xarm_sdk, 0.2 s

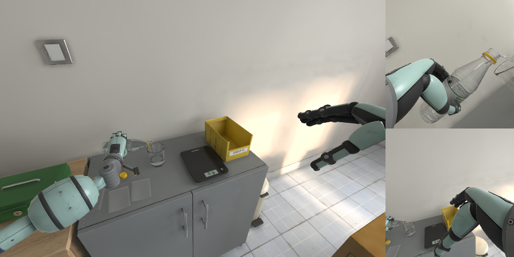R 467 -78 374, 14 73 -66, 93 14 35, 96, tips 15 -12 123, 21 106 124, 4 106 125, -13 107 122. L 563 551 115, 61 51 -61, -54 -30 -79, 52, tips 16 -13 124, 21 -80 125, 4 -81 125, -12 -79 121. Camera 132 35 552, 80 33 -50, 38 -92 0
right.set_servo_cartesian([467.2, -78.4, 374.2, 152.4, -41.5, 117.4])
right.set_gripper_position(850)
right.move_thumb(14.9, -12.0, 123.1)
right.move_index(21.1, 105.6, 124.2)
right.move_middle(3.9, 106.3, 125.3)
right.move_ring(-12.6, 106.7, 121.6)
left.set_servo_cartesian([563.3, 550.8, 114.9, -127.6, 5.2, -54.1])
left.set_gripper_position(461)
left.move_thumb(16.2, -13.1, 124.3)
left.move_index(21.1, -79.8, 124.8)
left.move_middle(3.7, -80.6, 125.3)
left.move_ring(-12.1, -78.8, 121.1)

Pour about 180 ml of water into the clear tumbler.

right.set_servo_cartesian([466.8, -78.7, 374.4, 152.3, -41.5, 117.5])
left.set_servo_cartesian([563.2, 550.6, 118.3, -127.4, 6.2, -54.1])
left.set_gripper_position(333)
left.move_thumb(16.7, -38.2, 119.5)
left.move_index(21.0, -66.6, 122.9)
left.move_middle(3.8, -72.5, 123.5)
left.move_ring(-11.7, -77.1, 121.5)
